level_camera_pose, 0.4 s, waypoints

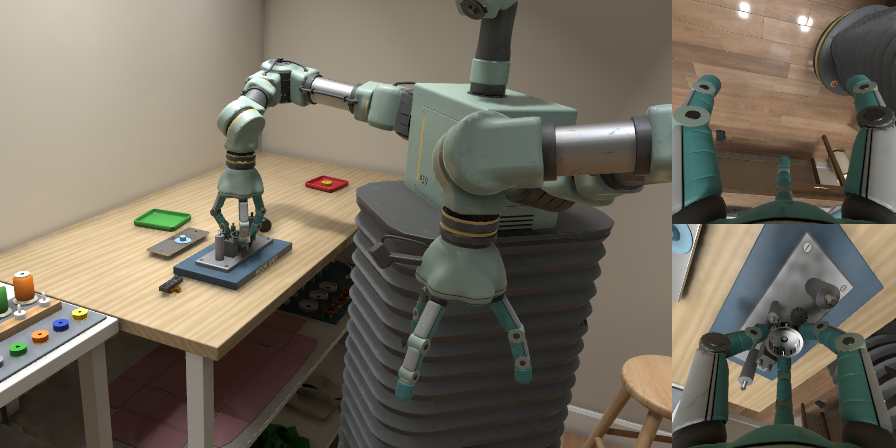R -172 486 1201, 0 100 0, 97 0 -25, 38, tips 0 -27 146, 24 13 147, -23 13 146. L 152 379 596, 0 100 0, -29 0 96, 142, tips 0 82 147, 71 -41 147, -71 -41 147. Base. Camera 555, 2 35 94, 100 -6 0
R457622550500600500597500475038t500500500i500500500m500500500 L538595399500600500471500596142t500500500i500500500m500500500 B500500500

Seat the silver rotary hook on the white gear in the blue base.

R457622550500600500597500475023t500503499i496497498m504498499
